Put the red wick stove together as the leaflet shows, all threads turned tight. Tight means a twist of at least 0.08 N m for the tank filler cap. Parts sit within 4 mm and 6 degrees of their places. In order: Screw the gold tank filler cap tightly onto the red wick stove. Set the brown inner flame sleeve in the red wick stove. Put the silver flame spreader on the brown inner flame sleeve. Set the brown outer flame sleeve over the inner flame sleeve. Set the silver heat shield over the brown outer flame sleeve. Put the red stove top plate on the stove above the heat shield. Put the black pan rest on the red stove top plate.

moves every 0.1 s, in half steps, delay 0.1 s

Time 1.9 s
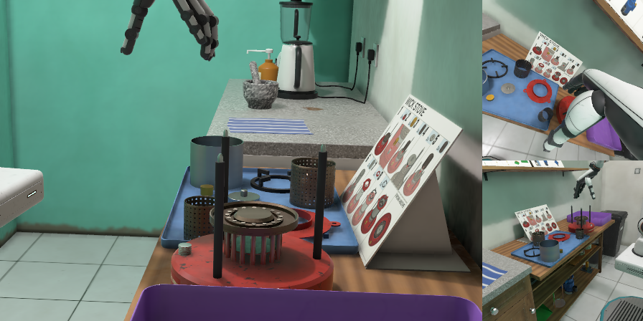C513 R467530599500600500599500485137t521485675i530648677m506649678r482650673l460647646e334478624

hold
Ri499500500m500497500
Ri497500500m500473498r500485502l500497502
Ri494500500m501438479r501441491l502469509
Ri493500499m502425446r502417458l509424494
Rm503448440r503433425l510416454
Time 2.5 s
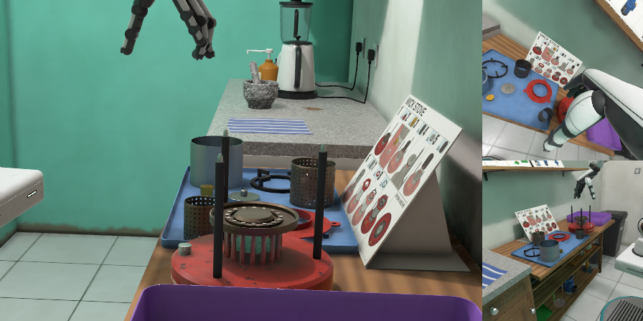C513 R467530599500600500599500485126t521485675i526648677m506614673r482623674l461636651e334478624

Rm502479460r502472437l506449436
Rm501496485r501495469l501488453
R500500500m500499491r501500493l500501483
Ri500501500r501500497l501501493
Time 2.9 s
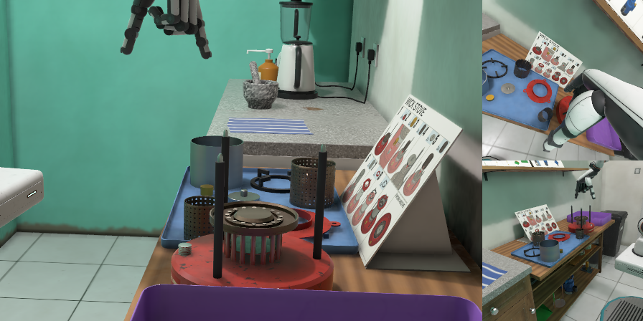C513 R467530599501600500599499484097t521484675i522643678m509562612r485557597l469554593e334478624

R502510510t500506501i500496500l501501495
R505528526t500511501i500490500
R509550541500502500500t500514501i500488500
R514568556t500513500i500489500
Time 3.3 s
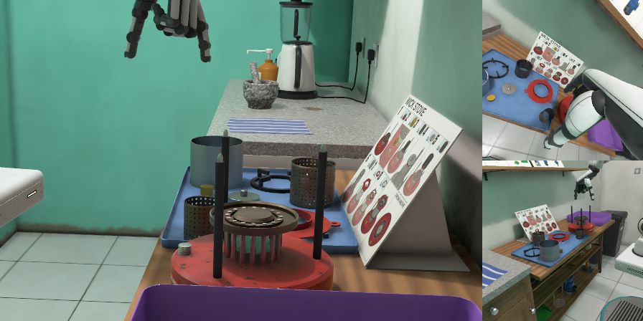C513 R468533602500600500599500485087t522491676i522637678m509562606r486557594l470555585e333478624

R516578564500502498500t500512500i500488500
R516582568t500512500i500488500
R516582568502502498500t500512500i500489500
R516580566t500511500i500488500
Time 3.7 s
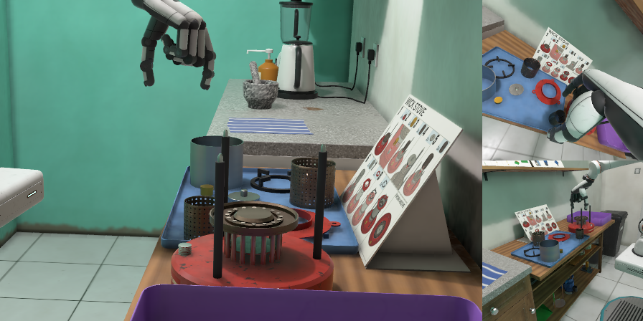C513 R472549615500600499599499483063t522508677i522621678m509562606r486557594l470555585e335478621

R516582568502502498500t500510500i500488500
R516580566502504498500t500510500i500488500
R516580566t500510500i500495500
R516582568t500510500i500495500
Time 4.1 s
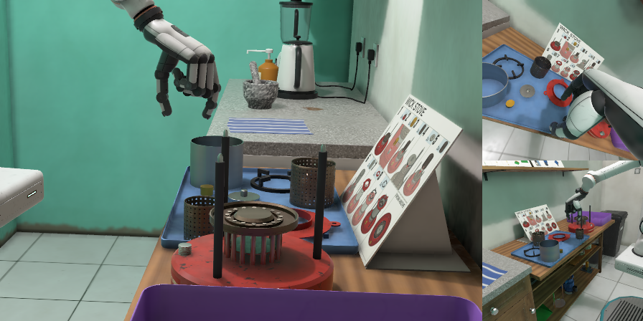C513 R476567630501600499598499481041t522521677i522606678m509562606r486557594l470555585e342477620

R516582568502502498500t500501500i500495499m500500499
R516582568t501510498i501484497m500500496r499501497l500500497
R516580566502502498500t500503500i499499500m500501500r499500500l501500500
R515578562502502498500t500508499i500496499m500501500r500500499l500500499
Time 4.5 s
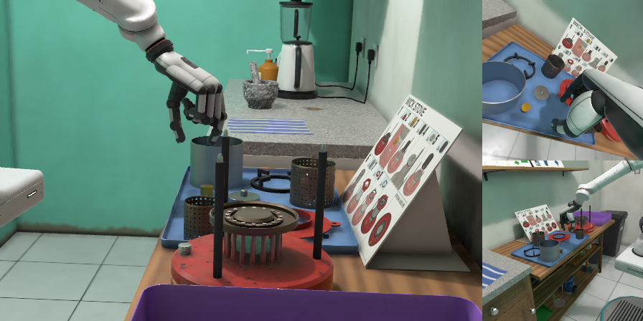C513 R480585645501600500598499480028t522530676i522597677m509561604r486557593l470556584e355477622

R514574558502502498500t499498501i499507501m500500502r500500502l500500502
R513564550502502498500r500500501l500500501
R508552533m500500501
R505540515
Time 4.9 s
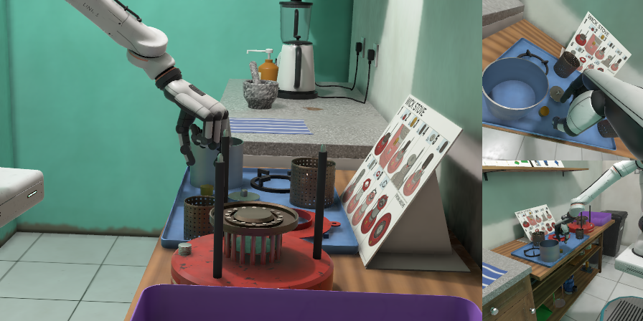C513 R483601658501600500598499478027t521533676i522600678m509562605r486557594l469555585e369479629

R502526502
R500514498
R500506498
hold
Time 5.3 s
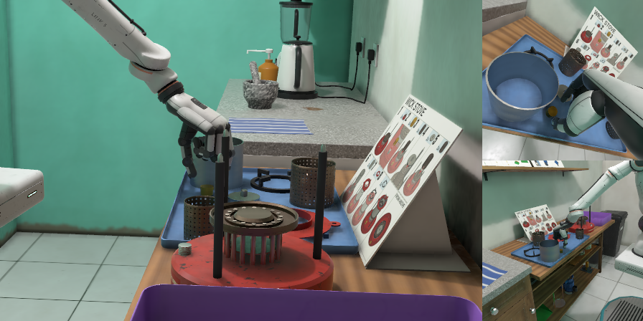C513 R484608660501600500598499478028t521532677i522601678m509562605r486557594l469555585e374481631

hold
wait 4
R497498496
hold
hold
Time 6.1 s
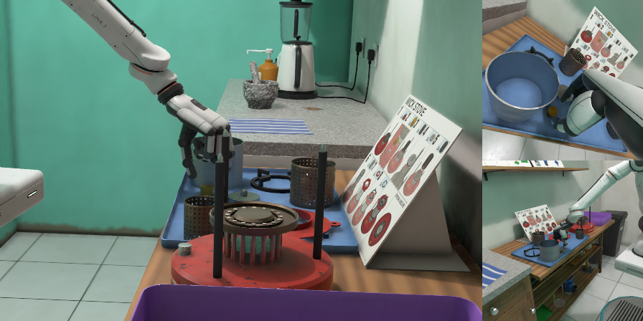C513 R484608660502600500598498478028t521532677i522601678m509562605r486557594l469555585e374481631

hold
R498508502
R501520506500500502500
R501528506
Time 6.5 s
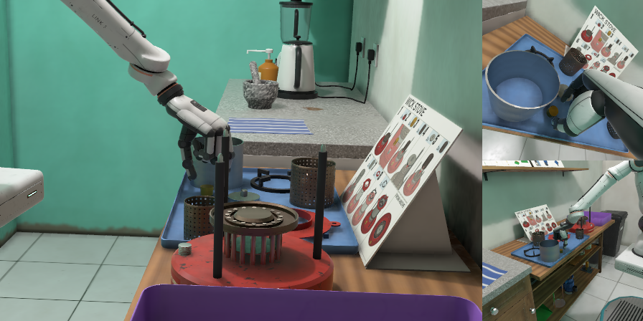C513 R484610661501600500598499478028t521532677i522601678m509562605r486557594l469555585e374481631

R501526504
R500522500500500500500
R500516498
R498510498
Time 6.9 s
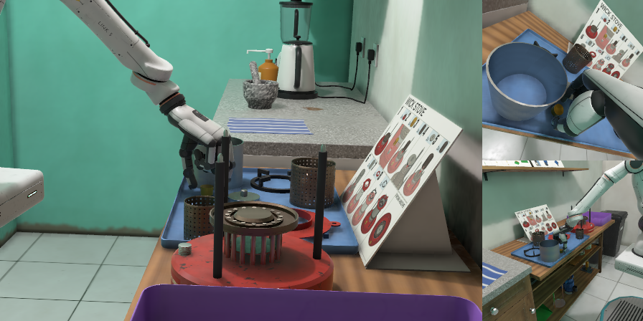C513 R484616662500600500598500478028t521532677i522601678m509562605r486557594l469555585e379483633

R498504498
hold
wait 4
Rt500507500i499496500
Rt500512500i500490500
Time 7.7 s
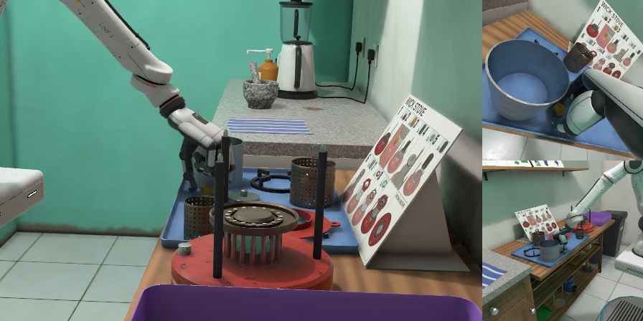C513 R484617662500600500598500478028t521532677i522601678m509562605r486557594l469555585e380483634

Rt500512500i500489500
Rt500504500i500494500
Rt500499500i499500500
Rt501509497i501491497m500500498r500500498l501500498
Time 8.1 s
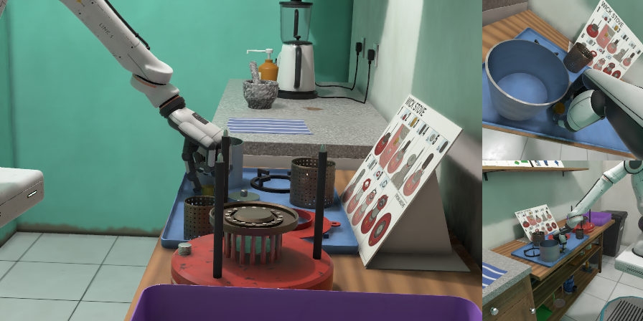C513 R484617662500600500598500478014t521543677i522592678m509562605r486557594l469555585e380483634

R498500498t502519494i503481494m500499495r500500496l501501496
Rt502524492i504476492r500500496
Rt502525492i504475492m500500495r500500496l501501496
Rt502525492i504474491m500500495r500500496l501501497
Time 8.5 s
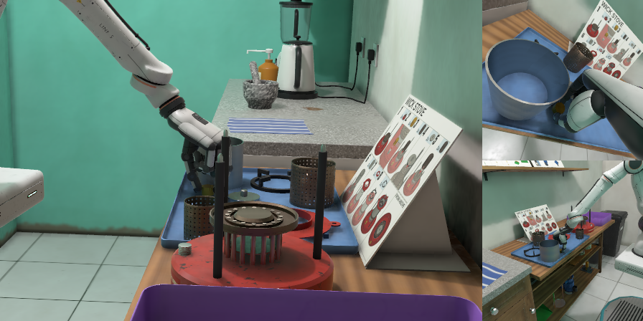C513 R484617662500600500598500478010t522545676i522591677m509561601r486557590l470556581e380483634

Rr500501496l501501497
Rm500500496r500501496l500501497
Rt502524492i504476492m500500496r500501496l500501497
R500496498
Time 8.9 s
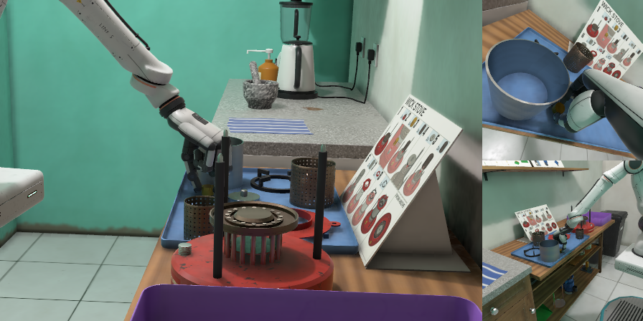C513 R484617662500600500598500478010t522545676i522590677m509561596r486558585l470558577e380483634

R500494498t502523492i503477492m500501496r500501496l500501497
R497482494500502500500
R494460489500504500500
R490450467500510500500t502523493m500502498r499502499l500501499
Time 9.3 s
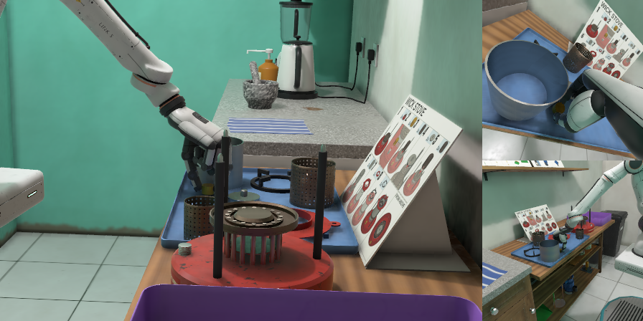C513 R484616661500600500597500478011t522545676i522590677m509562591r486559581l469559573e379483633

R482456432500522500500
R478462409500530500500
R474464401500534500500
R474464399500534502500
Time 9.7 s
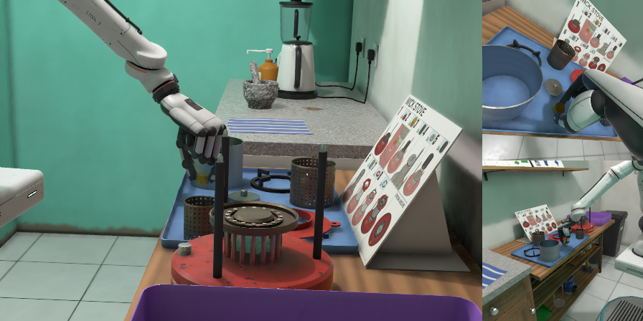C513 R481606649501600500593499464012t522545676i522590677m509564589r486560580l469560572e370480628

R474464399498534502500
R476464399498534500500
R478466398498534500500
R481468396498536502500
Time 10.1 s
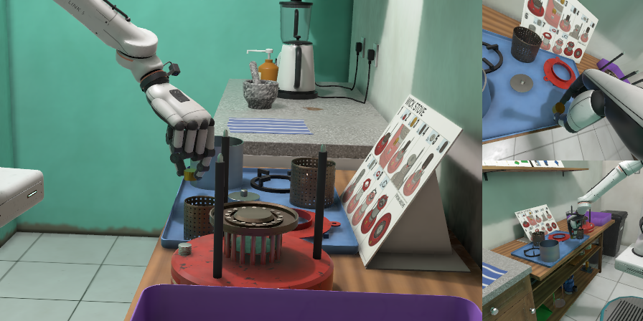C513 R476598627501600501581500442012t522545676i522590677m509564589r486560580l469560572e360477623

R486472397496536503500t502522493i504477493r500501499
R490474396496534501500
R493478394496534501500
R497482391498536500500
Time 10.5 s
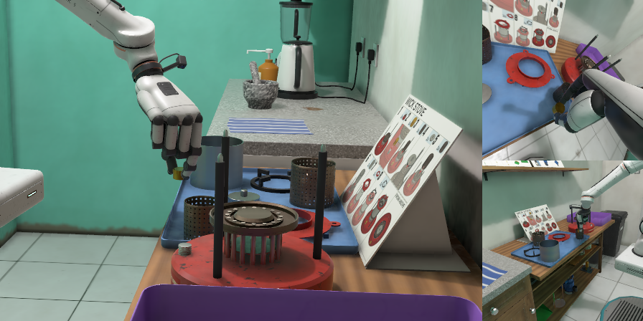C513 R472592605501600501563500423012t522545676i522590678m509564589r486561579l469560572e356477621

R501486392498536500500
R505488393496536501500
R511492392496536501500t501521494i503478493
R515496392496536501500
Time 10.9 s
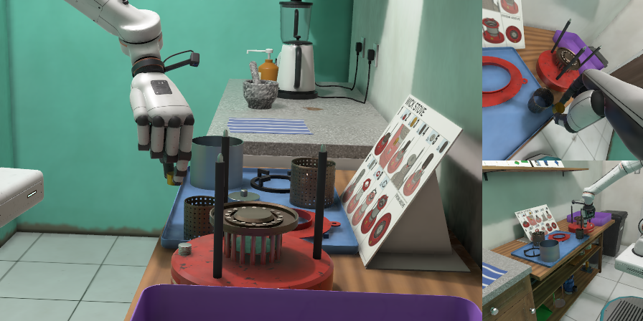C513 R472589582501600501540501409012t522545676i522590678m509564589r486561579l469560572e361478619

R517500391496534501500
R519500393496534501500
R519502393496534501500
R522502395496534501500t502520494i503480494
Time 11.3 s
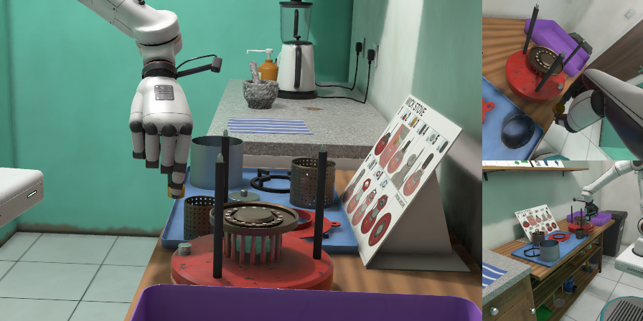C513 R475588558501600501515501401012t521544676i522590677m509564589r486561579l469560572e374481614

R521502399498532498500t502519494
R519504403498530498500
R516510418496526501500
R512518441496518501500
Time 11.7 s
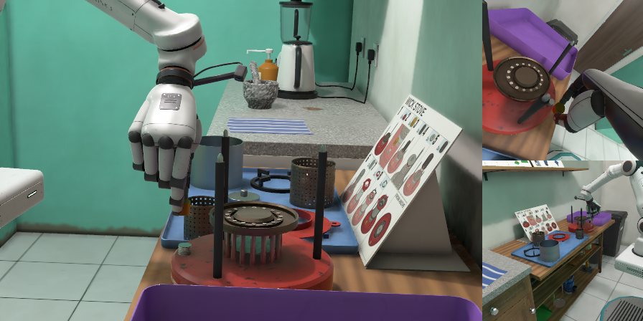C513 R479589536501600501491501400012t521544676i521590678m509564589r486561579l469560572e387487605

R505528471496510499500
R501526492
R500516500
R500506500
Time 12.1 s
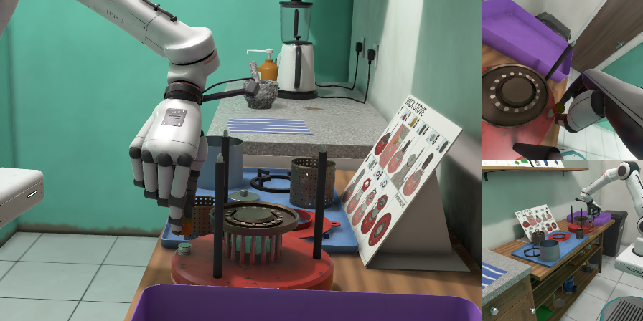C513 R481594528500600500482500402012t521544676i521590678m509564589r486561579l469560572e394491601

hold
R498500500
hold
hold
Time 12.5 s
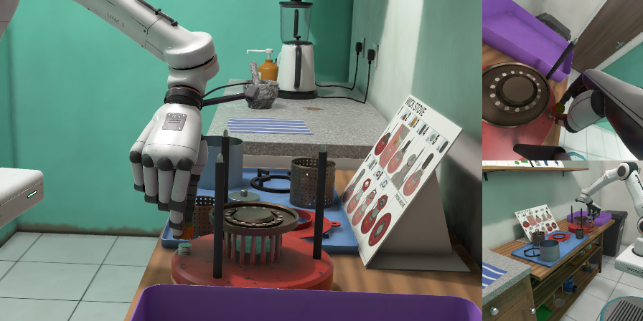C513 R481596528501600499482499402012t521544676i521590678m509564589r486561579l469560572e394492601

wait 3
R498498502
hold
R498498502
hold
hold
R498500502
R501502506
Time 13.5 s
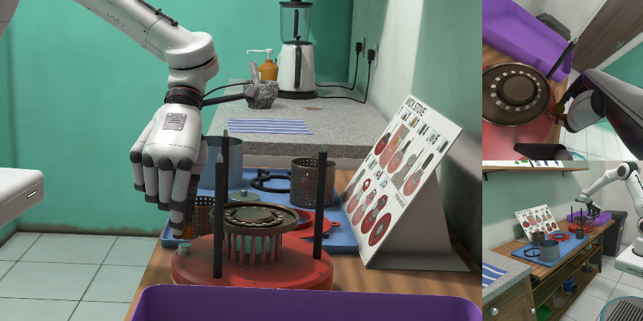C513 R481596528501600499482499402012t521544676i521590678m509564589r486561579l469560572e394491601

R501504508
R501506506
R498508502
R498510500
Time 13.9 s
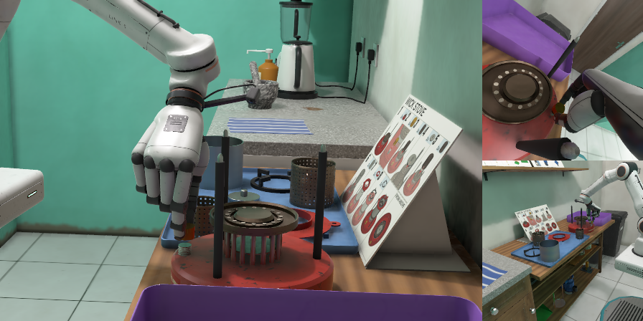C513 R482597529501600499482499402012t521544676i521590678m509564589r486561579l469560572e394492601

R498510500
R498510500
R498508500
R498508500
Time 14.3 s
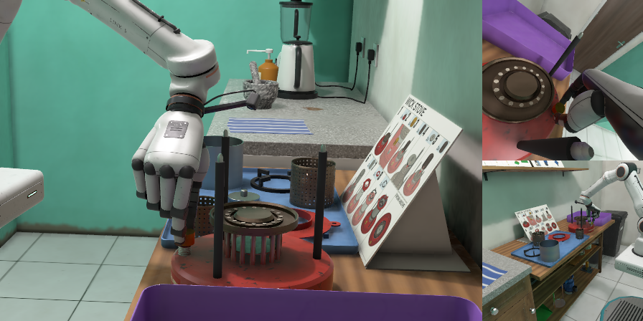C513 R482599529501600499482499402012t521544676i521590678m509564589r486561579l469560572e395492601

R498508502
R498504502
R498498500
hold
hold
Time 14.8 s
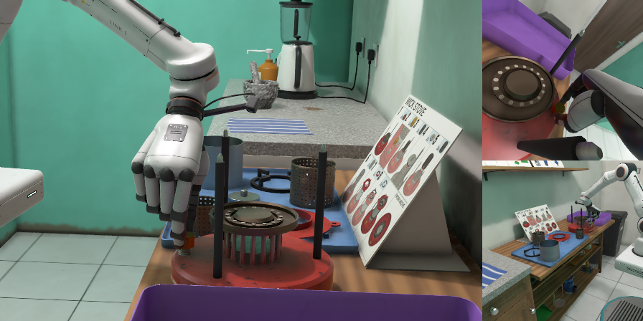C513 R482600529501600499482499402012t521545676i521591678m509564589r486561579l469560572e396493600

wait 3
R498498502t501505499i501495499m500500502r500499501l500500501
Rt500496500i500504500m500499503r500499503l500499502
Rt498495500i502504500m500499504r500499504l501499503
Rt491498500i508502500m500500504l501499503
Rt484503500i514496500m500500503r500500502
Rt482508500i516492500m500500502r500500502l500500502
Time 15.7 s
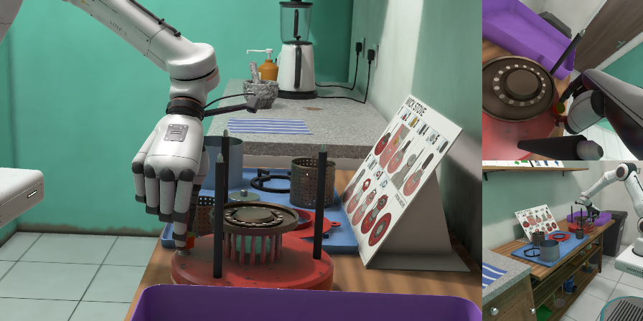C513 R482600529501600499482499402017t515541676i528595678m509563593r486560584l469559576e396493600

Rt488510500i511491500m500500502r500500502
Rt498510500i503491499l501500502
Rt506511499i496489498m500500502r500500501
Rt509511499i493487497r500499501
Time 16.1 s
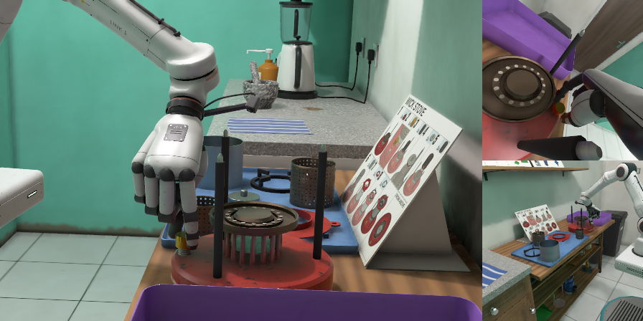C513 R482600529501600499482499402001t502552676i541586678m509563596r486560586l469559578e396493600

Rt509505499i494490497
Rt509504500i494491497r500500501
Rt510504499i494491496m500500501
Rt511505498i493492496l500500501
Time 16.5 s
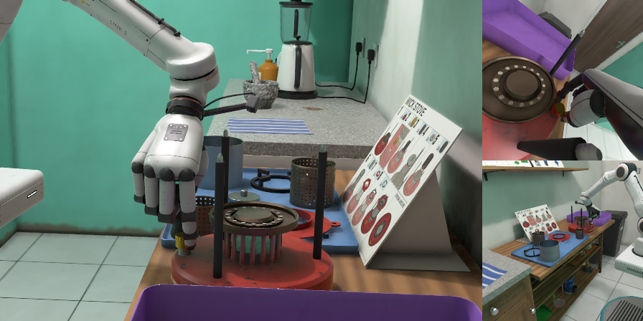C513 R482600529501600499482499402002t506552676i537586679m509563597r486559587l469559578e396493600

Rt512506498i492491496
Rt512506497i492491496
Rt512508497i493490496
Rt511509497i494489497r500500501
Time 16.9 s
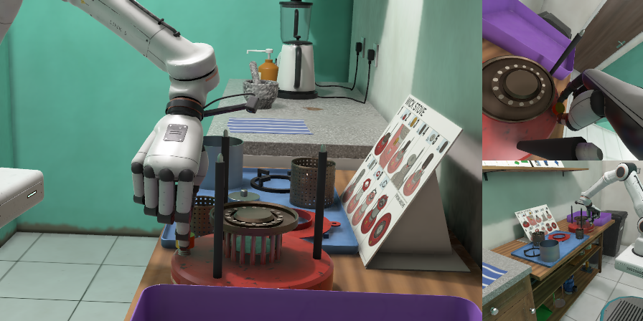C513 R481600529501600499482499402010t514546676i528591678m509563598r486559587l469559579e396493600

Rt509511497
Rt503499500i497500500
Rt502496499i499503499
Rt500495499i500503499
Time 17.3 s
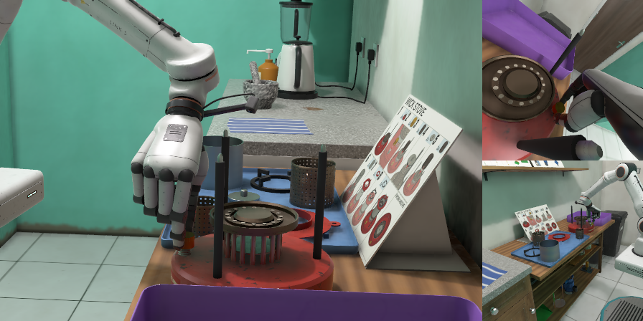C513 R481600529500600499482499402013t520544676i522593678m509563598r486559588l469559579e396493600

Rt495497500i505502500
R498500500t487502500i512498500
Rt483507500i517493500
Rt485510500i514491500
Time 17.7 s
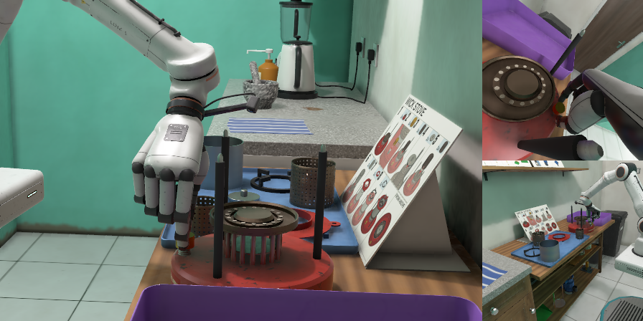C513 R482600529501600499482499402016t511542676i531594678m509563598r486559588l469559579e396493600

Rt494509500i506491499
Rt503510499i498490498
Rt509511499i494488497
Rt510507500i494490498
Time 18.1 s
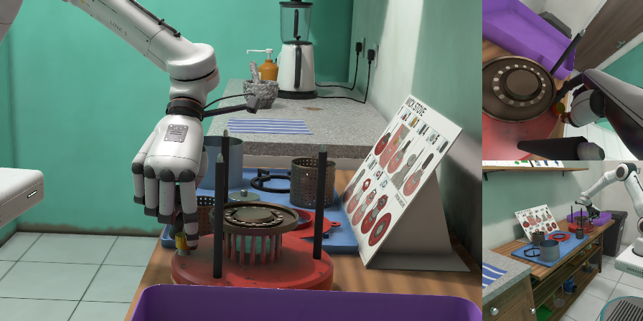C513 R482601529501600499482499402000t504553676i541585678m509563598r486559588l469559579e396493600

Rt509505500
Rt509505499i494491497
Rt510505498i493491496
Rt512505498i492492496
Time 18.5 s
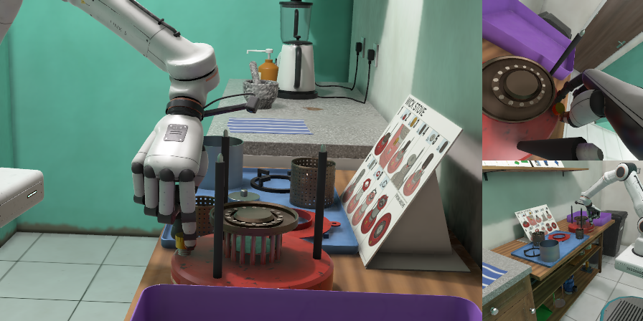C513 R482600529501600499482499402003t506551676i537587679m509563598r486559588l469559579e396493600

Rt513506497i492491496
Rt513508497i492490496
Rt512509497i493489497
Ri495489497
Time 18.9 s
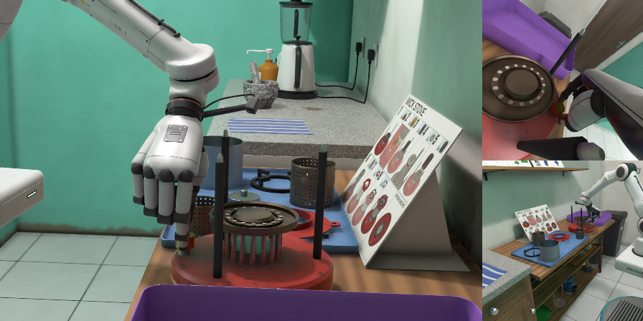C513 R481601529501600499482499402011t516545676i527591678m509563598r486559588l469559579e396493600

Rt504500500i496500500
Rt501497499i498502499
Rt501495499i500504499
Rt498497499i503502499
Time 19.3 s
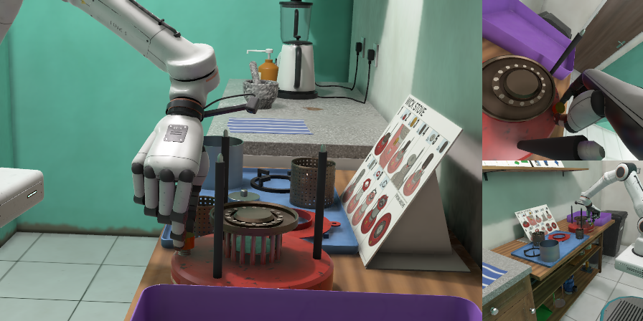C513 R482601529501600499482499402015t521543676i521593678m509563598r486559588l469559579e396493600

Rt490500500i509500500
Rt483505500i515495500
Rt483509500i516491500
Rt490509500i509491500
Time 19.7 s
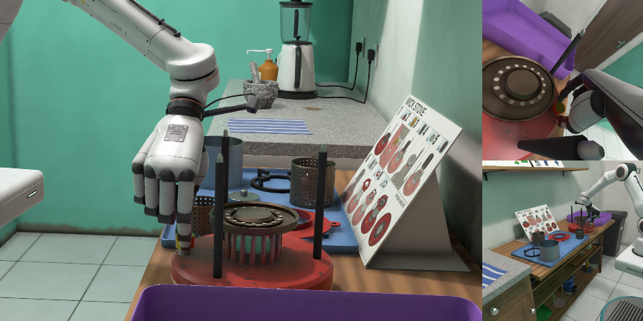C513 R482601529501600499482499402013t507543676i535592678m509563598r486559588l469559579e396493600

Rt500510500i501491499
Rt507511500i495489498
Rt509511499i494488497
Rt509505500i495491498
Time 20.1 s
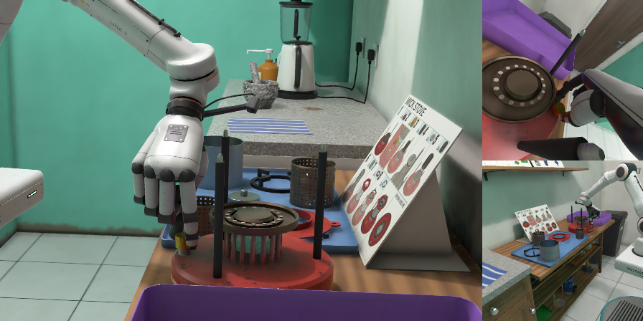C513 R482600529501600499482499402000t504554676i540585678m509563598r486559588l469559579e396493600

Rt509504499i494491497
Rt510504499i493492497
R498500502t511505498i492492496
Rt512506498i492491496
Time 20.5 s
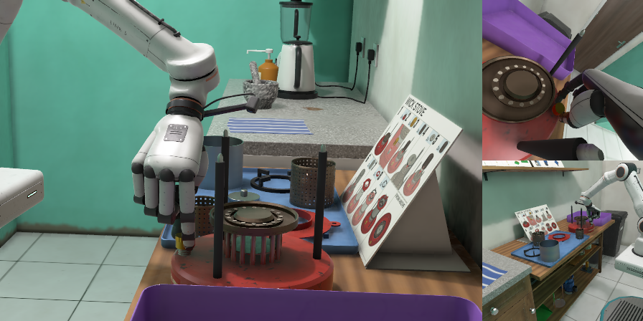C513 R482600529501600499482499402004t507550676i535588679m509563598r486559588l469559579e396493600

Rt512507497i492491496
Rt512508497i493490496
Rt511510497i495489497
Rt509511497i497488497
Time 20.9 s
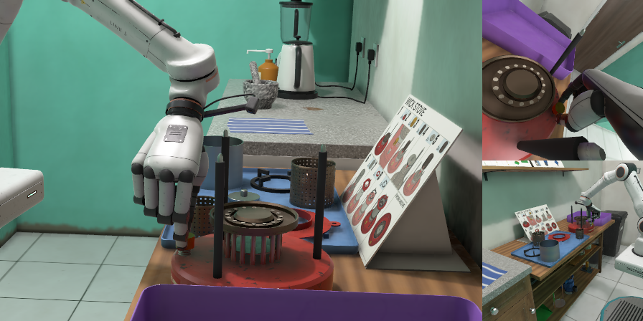C513 R481601529501600499482499402011t517545676i525591678m509563598r486559588l469559579e396493600

Rt503498500i498501500
Rt501495499i499503499
Rt499496499i501503499
Rt493498500i507501500
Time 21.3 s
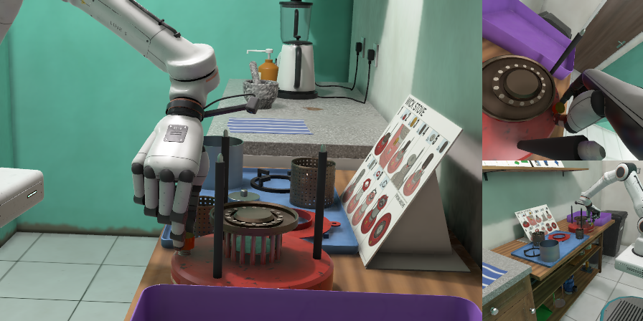C513 R482601529501600499482499402016t521542676i521594677m509563598r486559588l469559579e396493600

Rt486503500i514497500
Rt483508500i517493500
Rt487510500i512491500
Rt496509500i504491500
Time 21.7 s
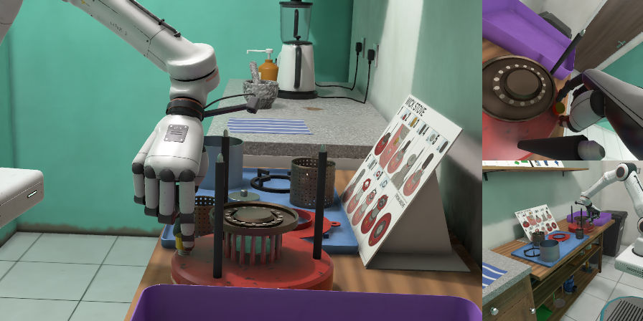C513 R482601529501600499482499402010t504546676i539590678m509563598r486559588l469559579e396493600

Rt504510499i497490498
Rt509511499i494488497
Rt509506500i494490497
Ri494491497
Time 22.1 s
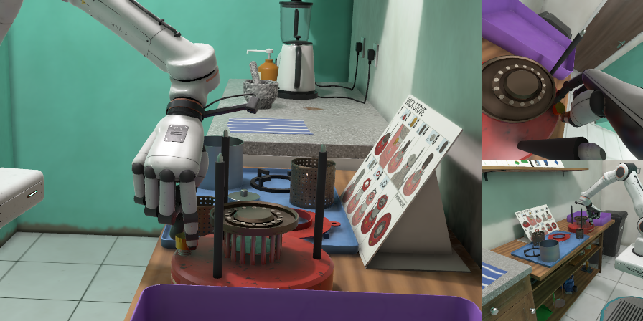C513 R482601529501600499482499402000t504554676i540585678m509563598r486559588l469559579e396493600

Rt509505499i493492497
Rt511505498i493492496
Rt512505497i492491496
Rt512506497i492491496
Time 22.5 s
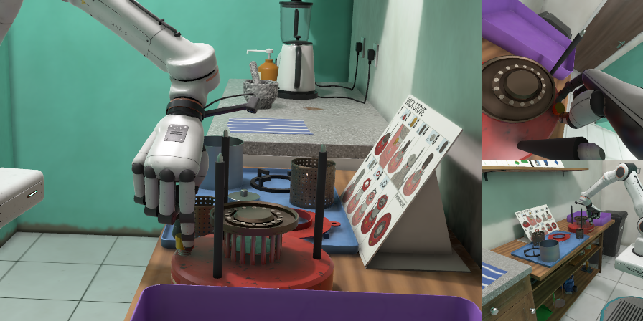C513 R482601529501600499482499402006t509549676i534589678m509563598r486559588l469559579e396493600

Rt512508497i492490496
Rt511510497i494489497
Rt509511497i496488497
Rt503499500i497499500
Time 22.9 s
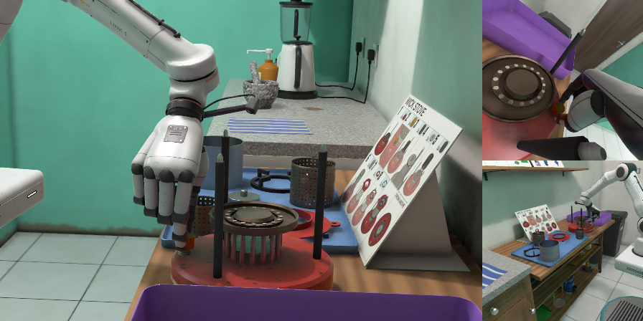C513 R481601529501600499482499402011t519545676i524592678m509563598r486559588l469559579e396493600

Rt502496499i499502499
R500498500t501495499i500503499
Rt496497500i504502500
R498500500t488501500i511499500
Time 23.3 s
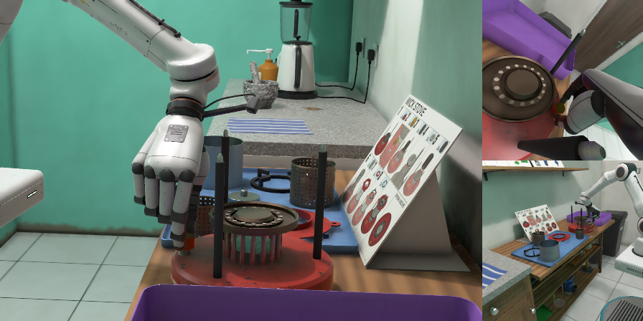C513 R482601529501600499482499402017t521541676i522594677m509563598r486559588l469559579e396493600

Rt483506500i516494500
Rt484510500i515491500
Rt492509500i508491500
Rt501510500i499491499
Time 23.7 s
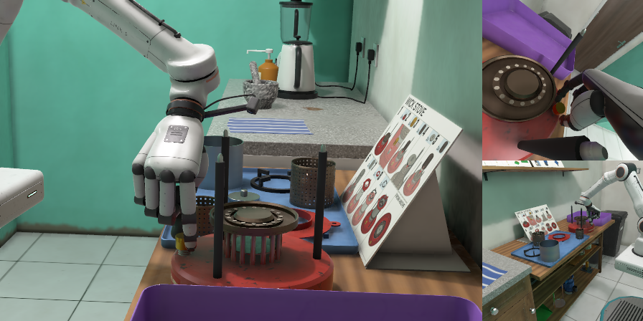C513 R482601529501600499482499402007t502547676i541588678m509563598r486559588l469559579e396493600

Rt508511499i494489497
Rt509510499i494488497
Rt509505499i495491497
Rt510504499i494492497
